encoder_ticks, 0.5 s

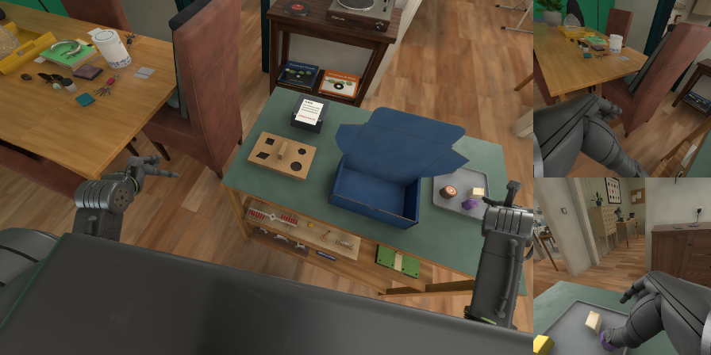R joints -6 24 22 101 -11 -58 105, 467 -551 108, 73 -9 -68, -13 -99 0, 27, tips 13 12 105, 13 67 106, 5 37 63, -8 34 56, -18 33 50. L joints -29 16 27 132 26 -59 70, 385 358 131, 56 -47 -68, -51 -84 16, 81, tips 13 10 103, 18 -89 104, 3 -89 105, -11 -90 102, -24 -88 86. Torso joints 796. Base. Camera 116 13 649, 49 10 -87, 20 -98 0
1976,2327,2301,3197,1919,1383,3244,27,13,12,105,13,67,106,5,37,63,-8,34,56,-18,33,50,1713,2225,2359,3555,2347,1379,2842,81,13,10,103,18,-89,104,3,-89,105,-11,-90,102,-24,-88,86,796,0,0,2048

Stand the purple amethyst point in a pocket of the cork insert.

1976,2331,2305,3209,1926,1370,3238,27,13,12,105,13,68,106,6,37,63,-8,33,56,-18,33,50,1715,2230,2365,3565,2351,1365,2847,81,13,10,103,18,-89,104,3,-89,105,-11,-90,102,-24,-88,86,777,0,0,2048
